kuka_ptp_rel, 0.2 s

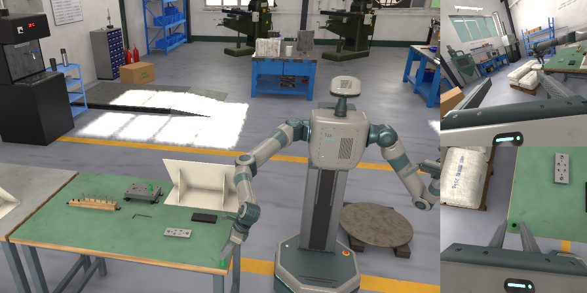R joints 81 35 -82 50 58 -94 106, 772 -509 920, 0 -42 -91, -100 1 0, 36. L joints 6 34 46 143 -80 77 -18, 442 318 1184, 71 -70 -7, -71 -70 -13, 128. Torso joints 715. Base. Camera 1914 -299 2002, -88 -17 -44, -19 98 -1

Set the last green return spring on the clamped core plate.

R: PTP_REL {A1 -0.74, A2 0.19, A3 -0.79, A4 -0.10, A5 0.36, A6 1.30, A7 0.37}
L: PTP_REL {A1 0.07, A2 0.08, A3 -0.03, A4 0.01, A5 -0.01, A6 -0.02, A7 0.11}
